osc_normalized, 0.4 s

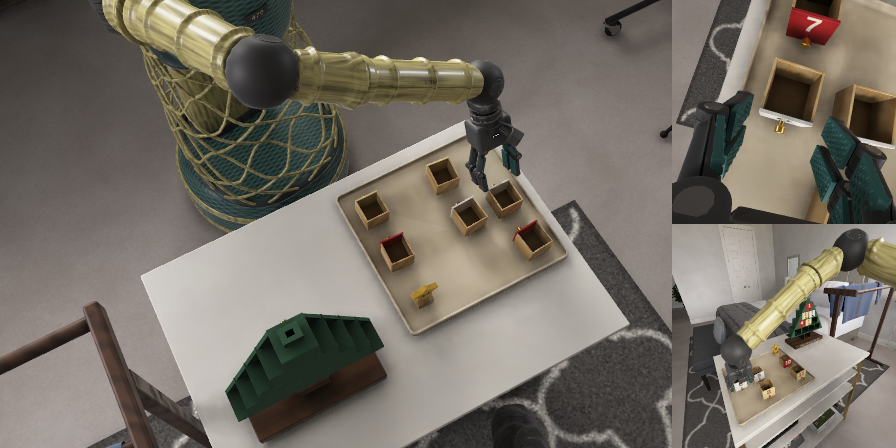R 773 194 72, 43 -8 -90, -19 -98 0, 66. Base. Camera 1206 -472 1491, -36 21 -91, 62 78 -6

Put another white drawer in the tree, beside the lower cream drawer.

[0.009, -0.004, -0.178, -0.008, -0.001, -0.011, -0.18, 0.000, 0.000, 0.000]
